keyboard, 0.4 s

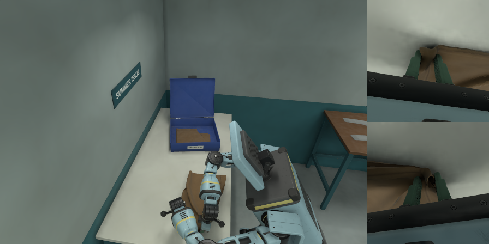R 119 1275 814, -14 98 16, -17 13 -98, 27. L -12 1275 839, 8 99 13, 17 -14 98, 27. Base. Camera 1292, 0 55 84, 100 -1 0

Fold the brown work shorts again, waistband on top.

R> a1 r1 x7 L> d1 f2 x7
